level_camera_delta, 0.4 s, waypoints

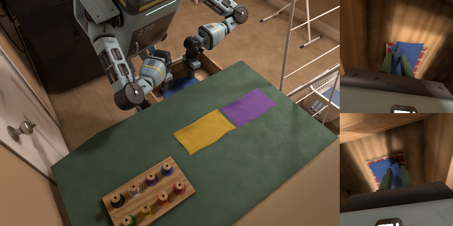R -30 933 844, 4 100 -4, -55 6 83, 24. L 123 937 944, 3 100 -6, 53 -7 -84, 24. Base. Camera 1645, 0 81 58, 100 0 0

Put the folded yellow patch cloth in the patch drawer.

R498499502500500500509 L499499503500500500509 B500500500
